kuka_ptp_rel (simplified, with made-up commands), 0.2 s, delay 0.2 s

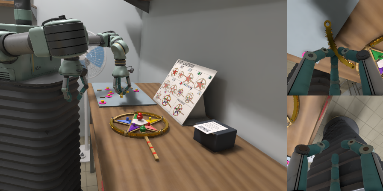R joints 99 19 -85 143 -113 107 61, 267 -61 149, 0 0 -100, -89 -46 0, 31, tips 0 -24 147, 20 12 146, -21 12 146. L joints 101 67 -106 134 -123 94 40, 367 290 86, 8 -4 -100, 100 2 8, 5, tips 0 14 146, 7 -6 143, -6 -6 143. Torso joints 309. Base. Camera 698 -838 418, -17 94 -28, 98 19 6

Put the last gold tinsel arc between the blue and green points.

R: PTP_REL {A1 -0.11, A2 -0.10, A3 -0.14, A4 0.05, A5 -0.20, A6 -0.03, A7 0.14}
L: PTP_REL {A1 -0.39, A2 -6.58, A3 -0.30, A4 -1.63, A5 0.07, A6 -2.08, A7 -2.32}
L: GRIP(0.0)
SET_torso({t1 1.1})
